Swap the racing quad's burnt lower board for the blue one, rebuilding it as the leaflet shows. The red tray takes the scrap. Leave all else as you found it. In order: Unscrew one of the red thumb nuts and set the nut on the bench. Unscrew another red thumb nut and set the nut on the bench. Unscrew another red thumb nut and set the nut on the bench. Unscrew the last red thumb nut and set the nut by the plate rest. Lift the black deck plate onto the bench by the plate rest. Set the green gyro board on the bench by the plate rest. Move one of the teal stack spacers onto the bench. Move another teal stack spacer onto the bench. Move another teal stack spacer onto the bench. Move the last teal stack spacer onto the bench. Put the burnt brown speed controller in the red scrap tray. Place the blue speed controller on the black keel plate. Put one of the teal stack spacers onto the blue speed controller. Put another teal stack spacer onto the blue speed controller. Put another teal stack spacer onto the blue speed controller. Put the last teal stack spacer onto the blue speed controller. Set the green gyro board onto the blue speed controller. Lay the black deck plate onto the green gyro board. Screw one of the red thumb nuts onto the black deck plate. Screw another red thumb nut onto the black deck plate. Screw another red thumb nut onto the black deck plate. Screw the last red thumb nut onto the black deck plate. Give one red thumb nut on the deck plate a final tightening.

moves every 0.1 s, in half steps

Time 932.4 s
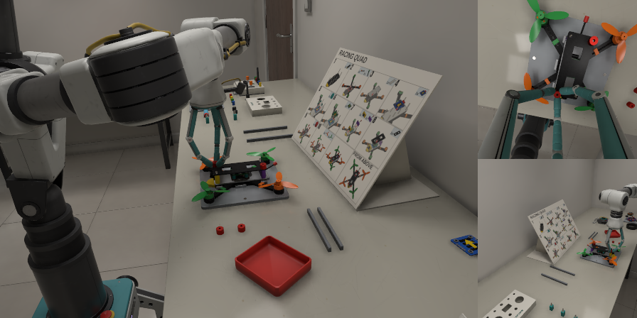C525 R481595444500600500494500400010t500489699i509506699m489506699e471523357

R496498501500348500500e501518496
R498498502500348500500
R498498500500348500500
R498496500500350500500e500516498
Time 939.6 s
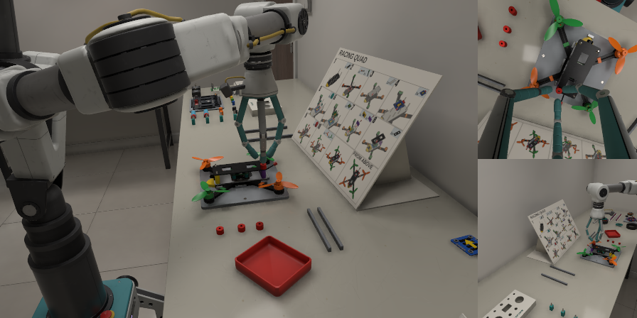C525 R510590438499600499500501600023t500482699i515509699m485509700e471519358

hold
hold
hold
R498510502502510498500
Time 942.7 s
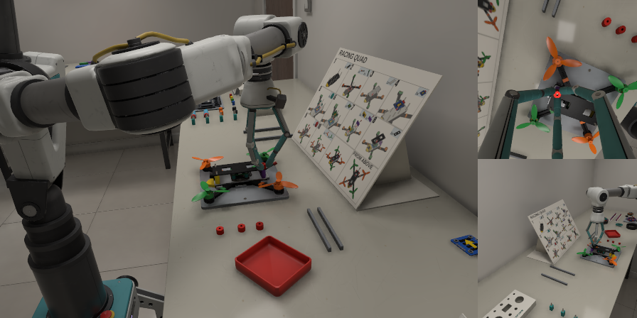C525 R510595438500600501401500489009t500489699i509505699m490506700e472526357

R498498502498350498500i487493495
R498498502498350500500
R498496502498350500500e500508498
R497496503500348500500
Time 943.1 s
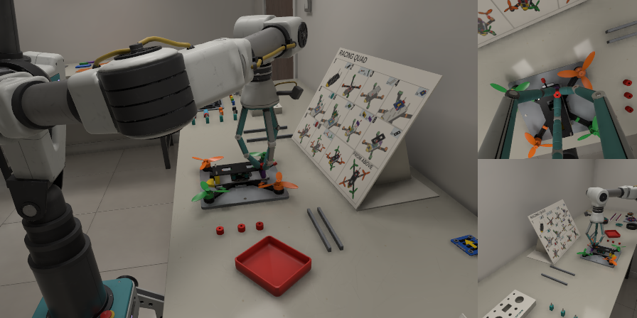C525 R510595438500600500445500416009t500489699i509505699m490506700e472527357

R498496502500348500500
R498496502500348500500
R498498502498348498500
R496496501498348498500e499508496
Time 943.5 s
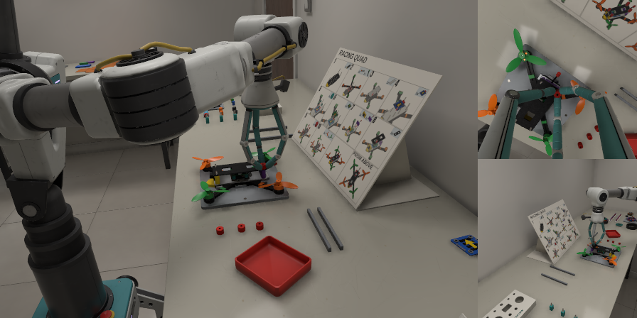C525 R510595438500600501531500405009t500489699i509505699m490506700e472529357

R498496502498348498500
R498496502498350500500
R498496502498350500500e500504500
R498496502500350500500
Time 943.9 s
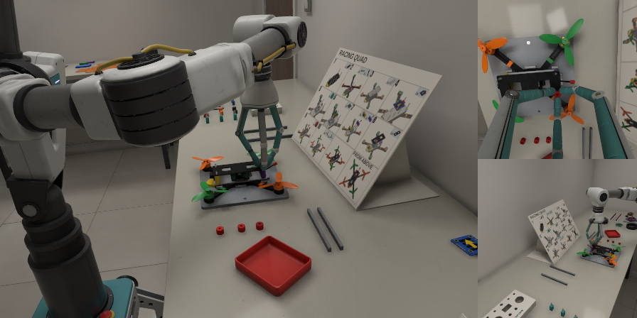C525 R510595438500600500593500464009t500489699i510505699m490506700e472530358

R498496502500348500500
R498498502500348500500
R498498502498374500500i486494495
R498496502498422500500
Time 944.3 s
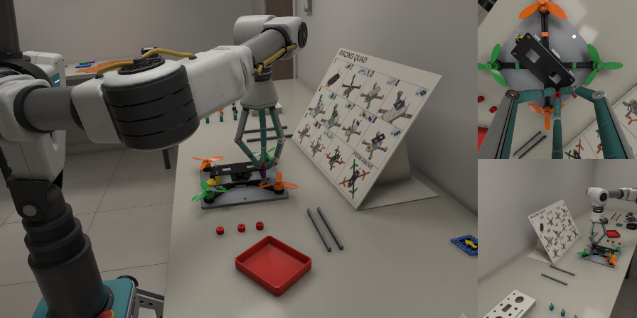C525 R510595438500600501590500543009t500490699i509506699m490506700e472531357

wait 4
Rt500505498i493496497m508496497
Rt500499500i500500501m501500500
Ri501501500m499500500
Rt500499500i501501500m499501500
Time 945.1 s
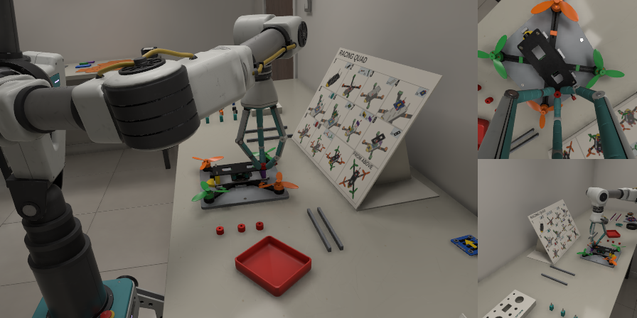C525 R510595438500600500586500551013t500488699i511507700m488507700e473531358

Rt500498500i502501499m498501500
Rt500497500m498501500
Rt500497500i503502500m497502500
hold
Rt500498500i502501500m499501499
hold
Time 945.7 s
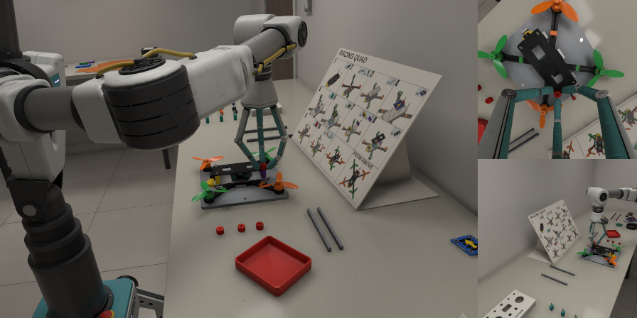C525 R510595438500600500586500550021t500483699i514509699m485509700e473531358

R498498502500526498500
R498498502500574500500e497496495
R498498502502618500500
R498498502502642500500
